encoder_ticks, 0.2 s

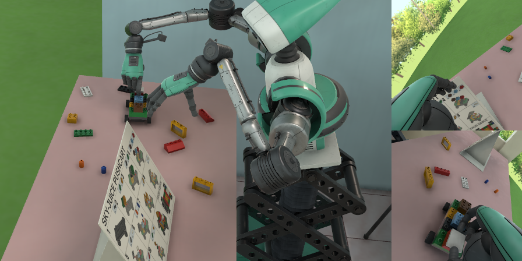R joints 109 50 -100 76 126 -76 -72, 565 -226 72, -8 -10 -99, -6 99 -9, 17, tips 17 24 107, 18 68 108, 6 44 64, -10 42 57, -22 41 52. L joints 119 81 -59 130 92 -98 48, 416 269 322, 0 0 -100, -100 0 0, 96, tips 15 12 123, 21 -106 124, 4 -106 125, -12 -107 122, -28 -104 102. Torso joints 140. Base. Camera 349 1708 1251, 0 -82 -57, -100 -6 8
3285,2615,907,2913,3480,1179,1232,17,17,24,107,18,68,108,6,44,64,-10,42,57,-22,41,52,3401,2975,1375,3531,3099,933,2596,96,15,12,123,21,-106,124,4,-106,125,-12,-107,122,-28,-104,102,140,0,0,2048

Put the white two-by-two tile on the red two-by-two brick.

3285,2613,907,2912,3481,1179,1232,24,16,19,107,17,74,108,6,44,66,-10,42,59,-22,41,54,3401,2974,1375,3531,3099,933,2596,96,15,12,123,21,-106,124,4,-106,125,-12,-107,122,-28,-104,102,140,0,0,2048
